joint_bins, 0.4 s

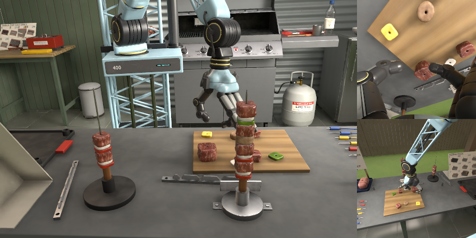R joints -30 36 3 109 -14 35 1, 616 311 896, 8 -8 -99, 74 67 0, 50, tips 0 -38 159, 30 123 159, 0 35 161, -30 125 156. Torso joints 501. Base. Camera 1487 181 1278, -92 1 -38, 3 100 -5

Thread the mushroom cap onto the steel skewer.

123 135 142 125 141 126 132 84 128 128 128 128 128 128 128 128 128 128 128 128 128 128 128 128
